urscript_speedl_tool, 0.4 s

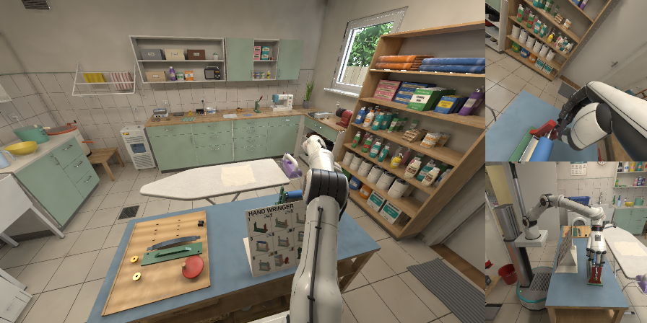R 480 612 755, 0 100 -1, 99 0 12, 19, tips 22 47 177, 33 87 178, 9 87 177, -14 61 80, -31 60 73. Base. Camera 816, 0 53 85, 100 0 0

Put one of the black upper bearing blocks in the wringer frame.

speedl(in_tool([-0.002, 0.014, 0.010, 0.40, 0.02, -0.04]), a=5)
rq_move(246)
set_thumb([0.000, 0.000, 0.000])
set_index([0.000, 0.000, 0.000])
set_middle([0.000, 0.000, 0.000])
set_ring([0.000, 0.000, 0.000])
set_little([0.000, 0.000, 0.000])
set_base([0.000, 0.000, 0.000])
